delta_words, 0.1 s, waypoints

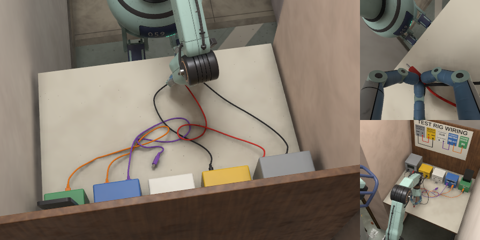R -8 1287 799, -19 84 51, 29 54 -79, 5, tips 0 -11 130, 10 4 132, -9 3 133. Base. Camera 1328, -1 90 45, 100 1 0

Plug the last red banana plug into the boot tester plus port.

R right 5 up 5 near 5 ccw 10 tipleft 1 close 5t500505498i490496493m511496493 B500500500
